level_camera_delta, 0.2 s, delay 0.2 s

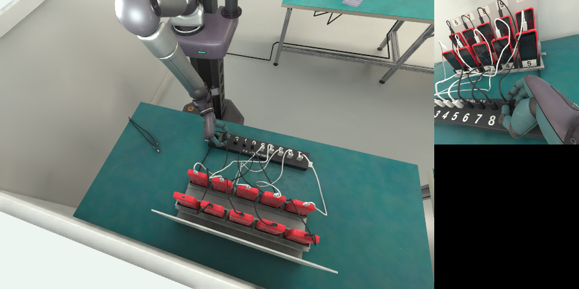R 5 711 375, 73 61 -32, -40 0 -92, 0, tips 19 36 106, 19 55 109, 6 45 63, -10 43 55, -21 42 49. Base. Camera 754, -5 89 45, 100 6 0

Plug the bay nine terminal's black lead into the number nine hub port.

R501509503496496497501t501518489i504483487m500500500r499500500l499500502 B500500500
